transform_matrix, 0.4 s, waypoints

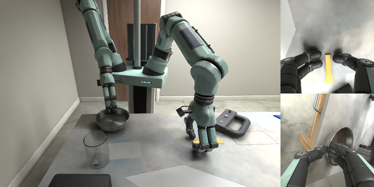R 627 73 39, 48 32 -82, 68 45 58, 0, tips 0 -11 176, 15 11 178, -15 10 177. L 713 465 8, -1 2 -100, -90 -44 0, 28, tips 0 26 158, 15 -24 160, -15 -24 160. Camera 1185 387 411, -87 -26 -42, -28 96 0
right matrix: -0.552 0.683 0.479 0.627 0.834 0.450 0.319 0.073 0.002 0.576 -0.818 0.039; gripper: 0.000; thumb: 0.000 -0.011 0.176; index: 0.015 0.011 0.178; middle: -0.015 0.010 0.177
left matrix: 0.443 -0.896 -0.008 0.713 -0.896 -0.443 0.017 0.465 -0.019 -0.001 -1.000 0.008; gripper: 0.028; thumb: 0.000 0.026 0.158; index: 0.015 -0.024 0.160; middle: -0.015 -0.024 0.160

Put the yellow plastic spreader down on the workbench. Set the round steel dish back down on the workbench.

right matrix: -0.552 0.681 0.481 0.626 0.834 0.449 0.322 0.072 0.003 0.579 -0.815 0.037; thumb: 0.000 0.012 0.165; index: 0.015 -0.013 0.165; middle: -0.015 -0.018 0.160
left matrix: 0.443 -0.896 -0.008 0.713 -0.896 -0.443 0.018 0.465 -0.019 -0.001 -1.000 0.008
